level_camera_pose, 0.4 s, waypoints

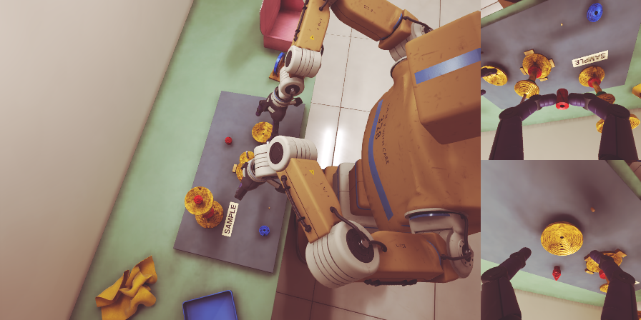R 5 953 508, -34 94 -10, 29 0 -96, 95, tips 0 -56 146, 0 55 146. L -54 850 283, -29 95 15, -47 0 -88, 14, tips 0 18 130, 0 -13 131. Base. Camera 1853, -7 92 38, 100 8 0
R501738377466594490529500404095t500500500i500500500 L487712321471595515453500412014t500500500i500500500 B500500500

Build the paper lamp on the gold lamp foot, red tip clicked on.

L488702343473594519444501417000t500497499i500505497
